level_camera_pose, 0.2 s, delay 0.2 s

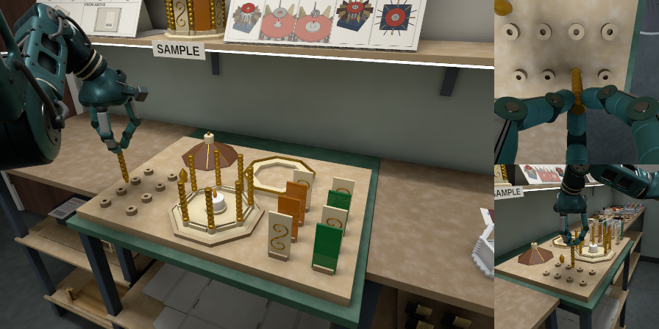R -282 285 604, 0 100 0, -80 0 -59, 7, tips 0 -11 152, 12 7 152, -10 5 152. Base. Camera 1242, -1 49 87, 100 1 0
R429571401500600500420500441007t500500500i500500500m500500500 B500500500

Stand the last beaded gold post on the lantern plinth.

R449569391500600500419500441000t500515492i480489487m518489487
